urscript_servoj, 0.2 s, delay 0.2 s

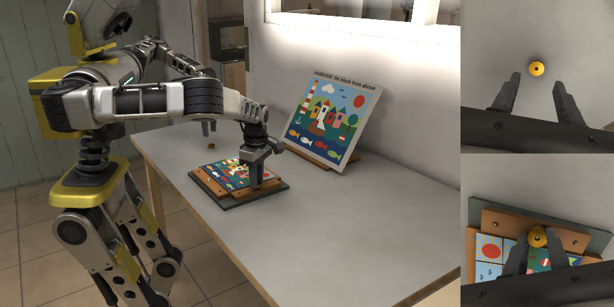R joints 94 6 -117 80 -80 65 100, 451 7 49, 0 0 -100, -49 -87 0, 25. L joints 69 95 -90 132 77 -74 15, 269 365 73, 0 0 -100, -40 -92 0, 46. Torso joints 431. Base. Camera 468 -977 601, -8 90 -42, 100 7 -5
servoj([1.6470, 0.1011, -2.0436, 1.3987, -1.4025, 1.1275, 1.7489]) # right
rq_move(197) # right
servoj([1.2063, 1.6665, -1.5672, 2.3064, 1.3496, -1.2851, 0.2581]) # left
rq_move(147) # left
set_torso([0.431])
set_base([0.000, 0.000, 0.0000])

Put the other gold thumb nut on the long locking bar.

servoj([1.6879, 0.0768, -2.1075, 1.3976, -1.3416, 1.0777, 2.6580]) # right
rq_move(220) # right
servoj([1.2051, 1.6657, -1.5686, 2.3054, 1.3480, -1.2828, 0.2582]) # left
set_base([0.000, 0.000, -0.0003])
